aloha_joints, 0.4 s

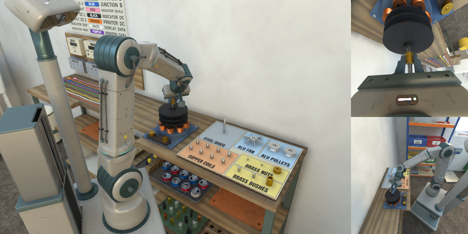R joints -23 4 18 119 48 40 -83, 350 388 169, 0 65 -76, -100 -1 0, 21. Torso joints 369. Base. Camera 78 -622 668, 23 84 -49, 96 -29 -4
[-0.400, 0.073, 0.310, 2.069, 0.837, 0.696, -1.452, 0.19, 0.369, 0.000, 0.000, 0.000]

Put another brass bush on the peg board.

[-0.395, -0.009, 0.298, 1.893, 0.697, 0.897, -1.231, 0.08, 0.370, 0.000, 0.000, 0.000]
